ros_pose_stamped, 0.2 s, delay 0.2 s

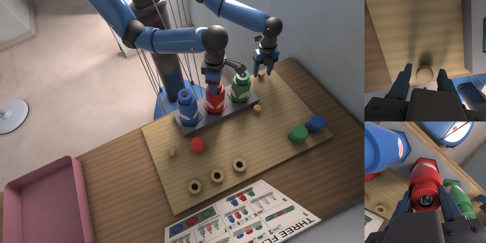R 426 69 201, 0 0 -100, -77 64 0, 51. L 375 349 47, 16 -6 -99, -36 -93 0, 51. Base. Camera 824 -145 829, -45 5 -89, 40 90 -15
right_pose: {position: {x: 0.4255, y: 0.0690, z: 0.2005}, orientation: {x: 0.423, y: -0.906, z: -0.001, w: 0.001}}
right_gripper: {position: 0.0515}
left_pose: {position: {x: 0.3748, y: 0.3486, z: 0.0471}, orientation: {x: 0.980, y: -0.181, z: 0.084, w: 0.017}}
left_gripper: {position: 0.0512}
base: {forward: 0.0000, left: 0.0000, turn_left: 0.000}

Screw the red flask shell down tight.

right_pose: {position: {x: 0.4258, y: 0.0687, z: 0.2003}, orientation: {x: 0.422, y: -0.907, z: -0.001, w: 0.001}}
right_gripper: {position: 0.0724}
left_pose: {position: {x: 0.3749, y: 0.3485, z: 0.0471}, orientation: {x: 0.980, y: -0.181, z: 0.084, w: 0.016}}
base: {forward: 0.0000, left: 0.0001, turn_left: 0.000}
